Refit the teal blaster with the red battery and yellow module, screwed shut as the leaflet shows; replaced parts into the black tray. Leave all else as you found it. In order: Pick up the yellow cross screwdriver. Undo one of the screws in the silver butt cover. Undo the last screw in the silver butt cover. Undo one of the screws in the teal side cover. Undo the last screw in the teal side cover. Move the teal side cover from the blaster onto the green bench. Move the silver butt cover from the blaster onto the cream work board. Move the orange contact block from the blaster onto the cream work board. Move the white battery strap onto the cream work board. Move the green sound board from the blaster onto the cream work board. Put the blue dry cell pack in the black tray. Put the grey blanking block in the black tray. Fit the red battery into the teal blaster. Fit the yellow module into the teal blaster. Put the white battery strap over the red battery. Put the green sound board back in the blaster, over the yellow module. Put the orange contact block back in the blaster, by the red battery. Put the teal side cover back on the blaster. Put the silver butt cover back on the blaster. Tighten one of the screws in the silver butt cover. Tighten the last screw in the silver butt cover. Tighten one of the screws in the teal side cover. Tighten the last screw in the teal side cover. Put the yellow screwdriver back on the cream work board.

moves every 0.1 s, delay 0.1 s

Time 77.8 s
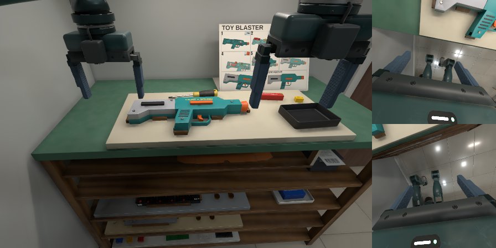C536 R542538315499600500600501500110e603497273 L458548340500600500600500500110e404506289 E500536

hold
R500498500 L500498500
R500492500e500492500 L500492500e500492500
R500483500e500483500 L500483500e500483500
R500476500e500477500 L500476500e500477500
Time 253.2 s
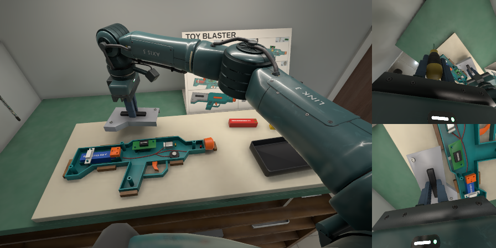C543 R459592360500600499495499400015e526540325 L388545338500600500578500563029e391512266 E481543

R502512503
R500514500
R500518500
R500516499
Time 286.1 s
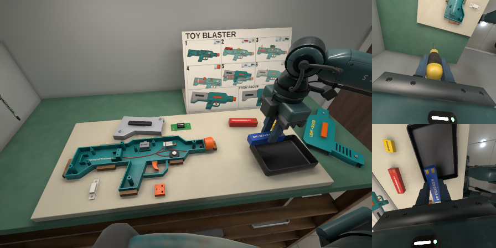C543 R559591332500600501519501402023e620541287 L388544338500600500511500401029e390516267 E481543

R512510501
hold
hold
hold
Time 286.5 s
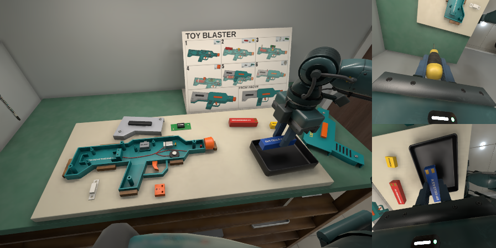C543 R564595332501600500519500402023e621541284 L388544338500600500511500401029e390516267 E481543

hold
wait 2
R503503501
R505506502499501501500
R506507503
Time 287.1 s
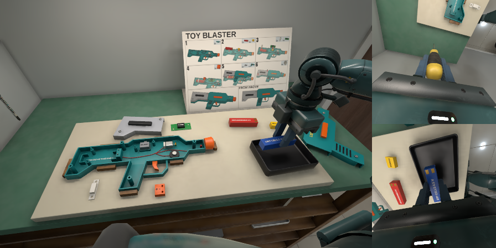C543 R565596333501600500519500402023e621541284 L388544338500600500511500401029e390516267 E481543

R506506503
R504507502
R501509500500501500500
R500512500
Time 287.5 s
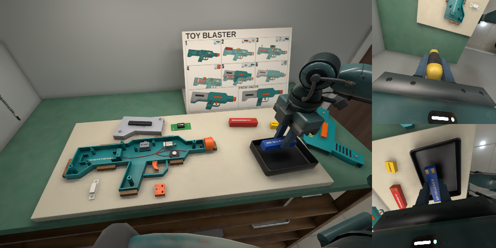C543 R566599334500600499518500402023e621541283 L388544338500600500511500401029e390516267 E481543

R500515500
R500514500
R500511499
R500507499
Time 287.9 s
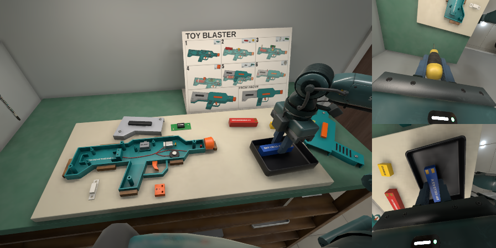C543 R567605334500600500517500402023e621542284 L388544338500600500511500401029e390516267 E481543

R500504500
hold
R500501500
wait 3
R500500500500500500510 L500499500
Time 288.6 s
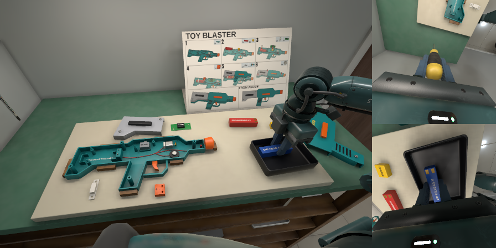C543 R566606334500600500517500402023e621542284 L388544338500600500511500401029e390516267 E481543

R500500500500500500508
hold
hold
hold
R500497500
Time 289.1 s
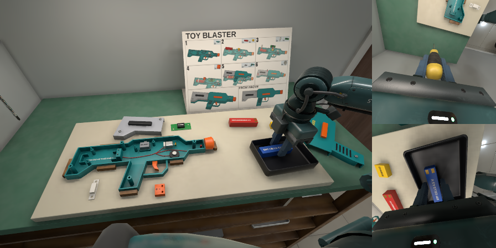C543 R566606334500600500517500402031e621542284 L388544338500600500511500401029e390516267 E481543

R500492500
R500487500
R500484500
R500484500
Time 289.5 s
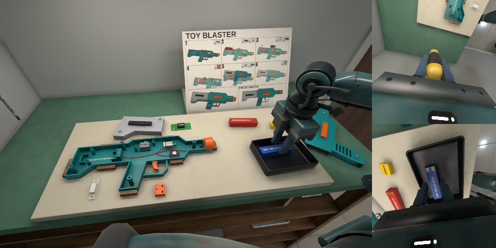C543 R566601334500600500517500402031e621541283 L388544338500600500511500401029e390516267 E481543

R499485500500500500492
R493484501
R483482501
R466485502
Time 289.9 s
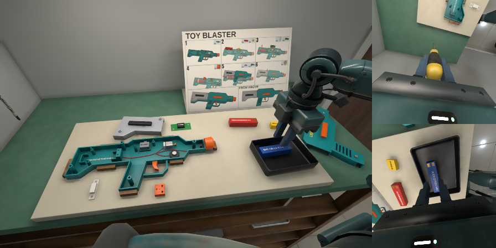C543 R563594334499600500517500402023e620541286 L388544338500600500511500401029e390516267 E481543

R453490502500501500500e478500539
R442495502e470499547
R437498502500501500500e462499549
R436500503500501500500e457501547
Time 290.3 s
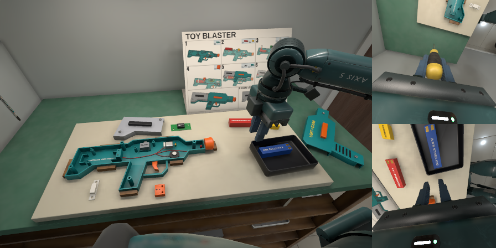C543 R540591335500600500516500401023e608541304 L388544338500600500511500401029e390516267 E481543

R435500503500501500500e452501544
R436500502500501500500e448502539
R435501502500501501500e445500534
R435501502500501501500
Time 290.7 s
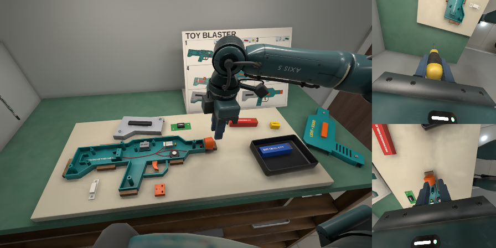C543 R513591336500600499515499401023e586541321 L388544338500600500511500401029e390516267 E481543

R435501503500501501500
R435502503501501501500
R437504503501501501500
R440506502501501500500
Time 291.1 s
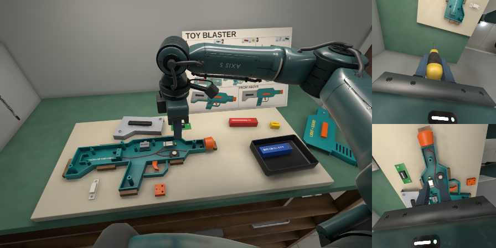C543 R485592337500600500513500401023e560542329 L388544338500600500511500401029e390516267 E481543

R446509502500501500500
R460514502500501501500
R475517502
R489513502
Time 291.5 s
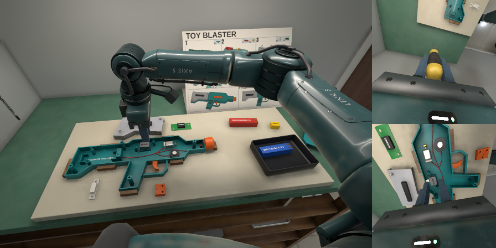C543 R468597338500600499512499401023e542544329 L388544338500600500511500401029e390516267 E481543

R497507501
hold
hold
R500500501
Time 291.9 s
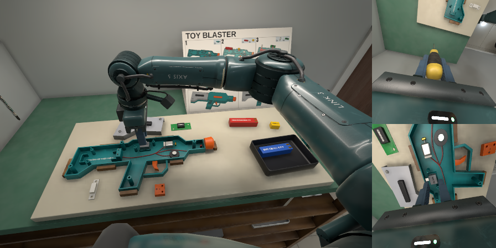C543 R467599338500600500512500401023e541545329 L388544338500600500511500401029e390516267 E481543

hold
hold
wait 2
R500504500
R500509500
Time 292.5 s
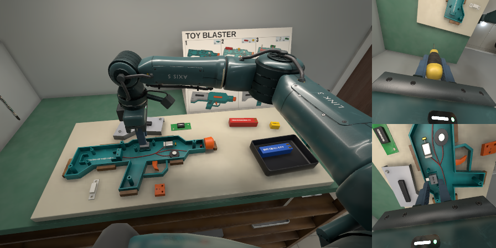C543 R467599338499600500512500401023e541545329 L388544338500600500511500401029e390516267 E481543

R500514500
R500516500501500499500
R500513500
R500508500
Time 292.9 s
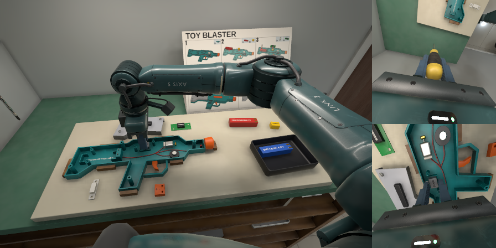C543 R467605338500600500512500401023e541548329 L388544338500600500511500401029e390516267 E481543

hold
R500501500
R500500500500500500477
hold
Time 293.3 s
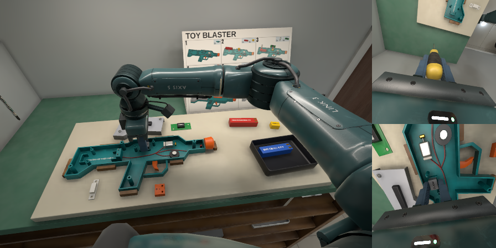C543 R467606338500600500512500401020e541548328 L388544338500600500511500401029e390516267 E481543

hold
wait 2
R500498500
R500496500
R500493500
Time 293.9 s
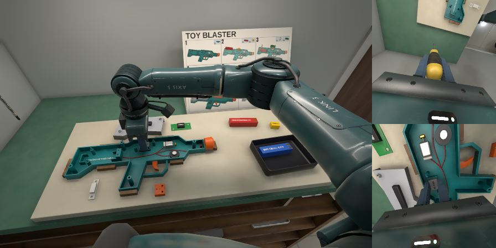C543 R467605338500600500512500401019e541548329 L388544338500600500511500401029e390516267 E481543

R500493500
R500495500
hold
hold
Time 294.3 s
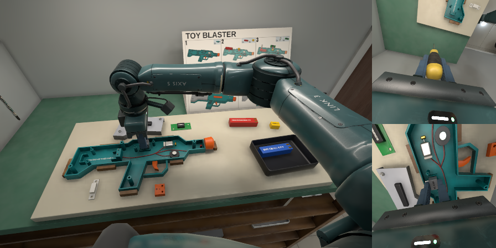C543 R467603338500600500512500401019e541547329 L388544338500600500511500401029e390516267 E481543

hold
R500495500
R500488500
R500479501
R502474500
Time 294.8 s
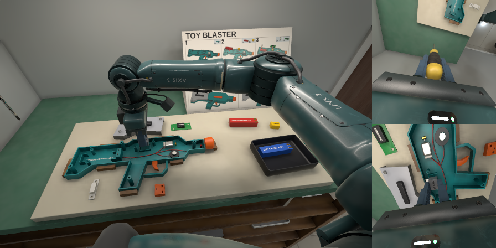C543 R467599339500600501512500401019e541545329 L388544338500600500511500401029e390516267 E481543

R508475499499500500500
R517479498
R533485497
R548490496
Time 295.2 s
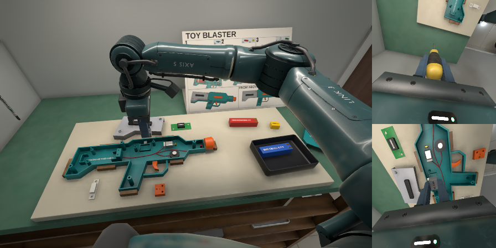C543 R474590338500600500512500401019e549541329 L388544338500600500511500401029e390516267 E481543

R558494494499499500500
R564497493
R566499493
R566500493500499500500e563499479
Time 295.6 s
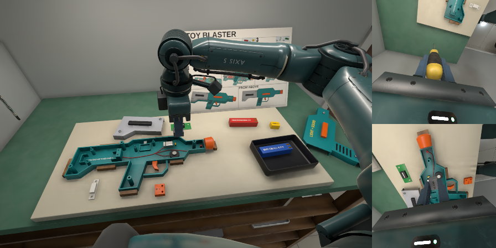C543 R497588335499600500513500401019e567541328 L388544338500600500511500401029e390516267 E481543

R566501493e562498472
R566501493499499499500e560499466
R565501493499499499500e555500461
R566501494
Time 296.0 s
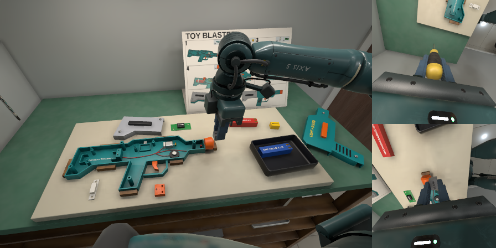C543 R524588332499600500514500401019e594540316 L388544338500600500511500401029e390516267 E481543

R566502493500499499500
R566502493
R565503494500499499500
R564504494499499500500
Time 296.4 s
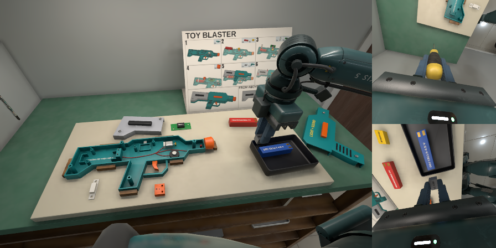C543 R555589329500600500515500401019e618540289 L388544338500600500511500401029e390516267 E481543

R560506494499499500500
R554509494500499499500
R541514495
R526516498
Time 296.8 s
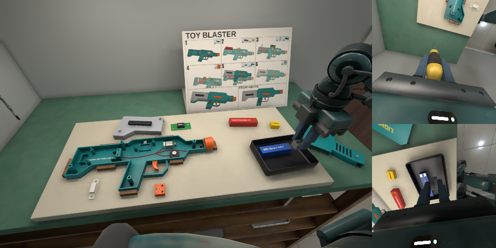C543 R578593327500600500517500401019e626539270 L388544338500600500511500401029e390516267 E481543

R512511499
hold
hold
hold
hold
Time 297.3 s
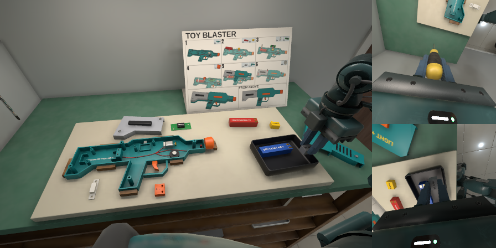C543 R581596326500600500517500401019e626539267 L388544338500600500511500401029e390516267 E481543

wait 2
R499504501500499501500
R499510501
R499516501
R499519501501500500500
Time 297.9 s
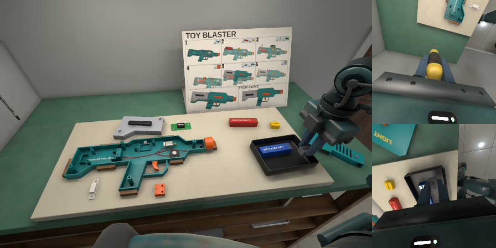C543 R580599327499600499518500402019e626539268 L388544338500600500511500401029e390516267 E481543

R499518500
R499515499
R500509500
R500505500
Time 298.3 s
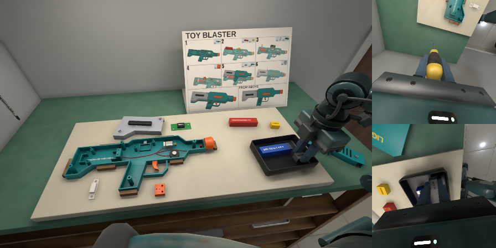C543 R580606327500600500518500402019e626539269 L388544338500600500511500401029e390516267 E481543

R500502500
R500501500
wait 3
R500500500500500500510
R500500500500500500508
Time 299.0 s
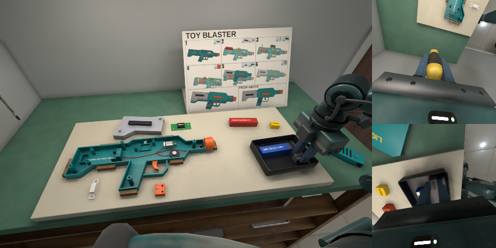C543 R580606327500600500518501402019e626539269 L388544338500600500511500401029e390516267 E481543

hold
hold
R500499500
R500496500
R500493500
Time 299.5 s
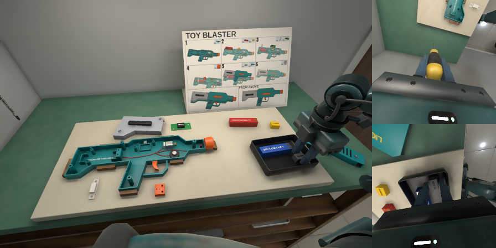C543 R580605327500600501518501402027e626539269 L388544338500600500511500401029e390516267 E481543

R500488500
R500484500
R500482500
R499484501500500500511
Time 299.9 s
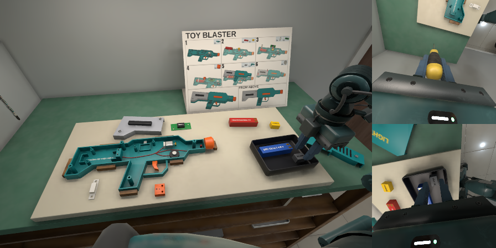C543 R580600327500600501518501402027e626538268 L388544338500600500511500401029e390516267 E481543

R496485506
R491486512499501500500
R482490521499503500500
R474495530500505500500
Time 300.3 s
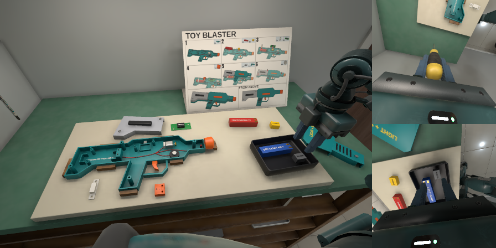C543 R577594330500600500517500401038e626539271 L388544338500600500511500401029e390516267 E481543

R469500537500506500500
R467501540500506500500e477504549
R465502542500505500500e472501548 Le500498499
R465502541501505500500
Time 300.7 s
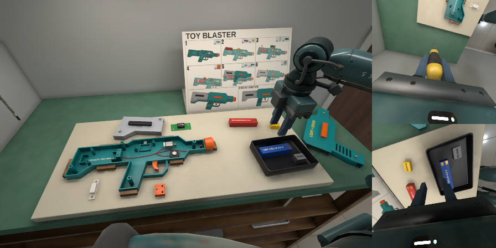C543 R564594346500600499508499400038e618542290 L388544338500600500511500401029e390517267 E481543

R468503539501506500500
R471505535501505500500
R479510526501504500500
R487514516
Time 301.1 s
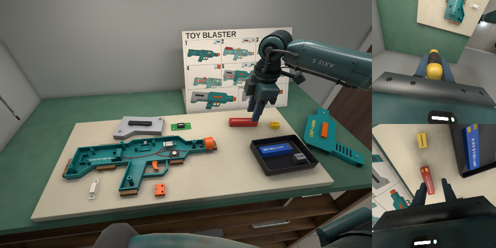C543 R550596362500600500500500400038e603543309 L388544338500600500511500401029e390516267 E481543

R494512508
R498506503
hold
hold
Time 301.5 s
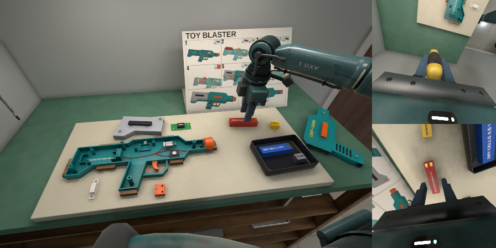C543 R549599365500600500500500400038e601544311 L388544338500600500511500401029e390516267 E481543

hold
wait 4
R502503501
R504505501
R504506502500501500500
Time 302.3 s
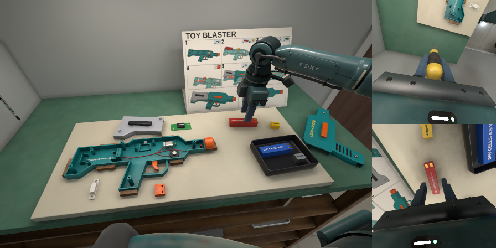C543 R550600365500600500500500400038e601544310 L388544338500600500511500401029e390516267 E481543

R504506502
R502506501
R501506500
R500508500
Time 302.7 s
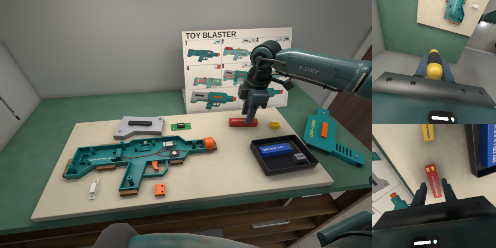C543 R551603365500600500499500400038e601545310 L388544338500600500511500401029e390516267 E481543

R500510500
R500509500
R500506500
R500503500
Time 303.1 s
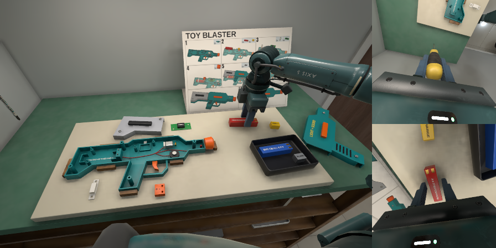C543 R551606365500600500499500400038e601546310 L388544338500600500511500401029e390516267 E481543

hold
hold
R500500499499500500462
hold
R500500500500500500500
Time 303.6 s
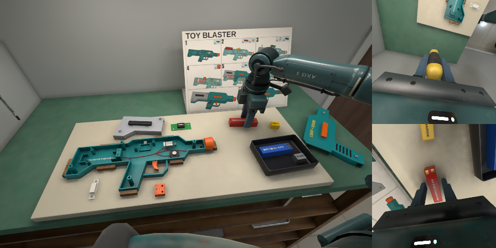C543 R551606365500600500499500400035e601546310 L388544338500600500511500401029e390516267 E481543

hold
hold
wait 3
R500497500
R500493500
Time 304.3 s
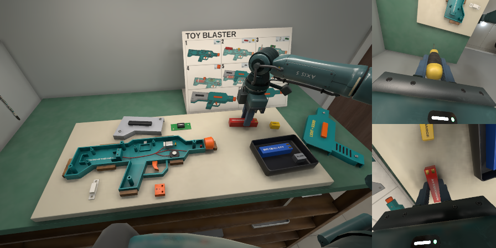C543 R551606365500600500499500400023e601546310 L388544338500600500511500401029e390516267 E481543

R500486500
R500481500
R500475501
R499471500
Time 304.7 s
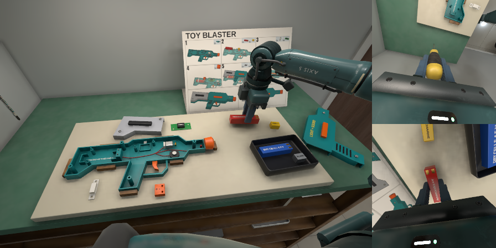C543 R551600365500600500499500400023e601544310 L388544338500600500511500401029e390516267 E481543

R493473498
R484480495500499499500
R470486491e488493511
R457490486500499500500e481494515
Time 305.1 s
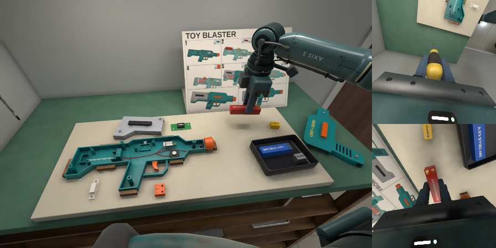C543 R546590364500600500500500400023e598541313 L388544338500600500511500401029e390516267 E481543

R448493483500498500500e475497518
R444496481e470498519
R442498481500498501500e465498520
R442499481500498501500
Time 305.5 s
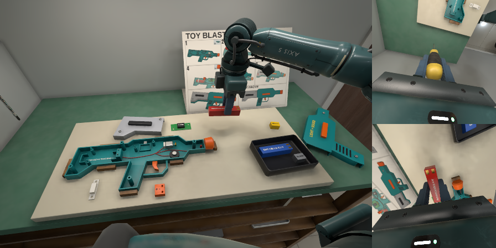C543 R527588358501600500501500400023e590540319 L388544338500600500511500401029e390516267 E481543

R443500481500498500500
R443500481500498500500
R442501481500498501500
R442501481500498501500
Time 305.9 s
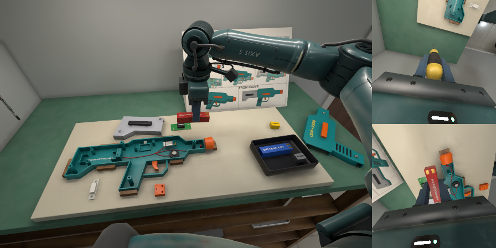C543 R503588350501600500504500400023e573540326 L388544338500600500511500401029e390516267 E481543

R442501481500498501500
R443500481500498500500
R443501481500498500500
R442501481500498501500
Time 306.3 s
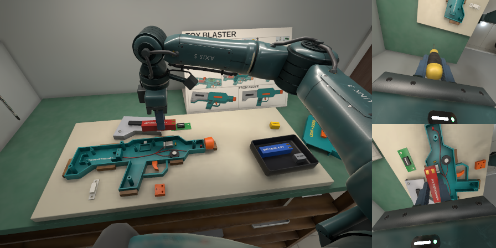C543 R475588341501600500508500400023e545540329 L388544338500600500511500401029e390516267 E481543

R442503481500498501500
R443504481
R446506482501498500500
R452509484501498501500
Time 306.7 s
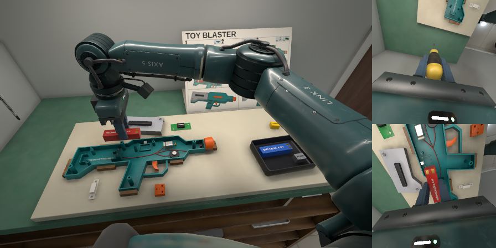C543 R451590333501600499510499400023e522540324 L388544338500600500511500401029e390516267 E481543

R464513489
R478515494
R490516498
R497515499
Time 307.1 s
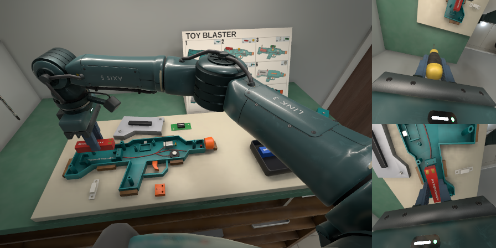C543 R438595329500600500511500401023e512542319 L388544338500600500511500401029e390516267 E481543

R500513500
R501509500
R501505500
hold
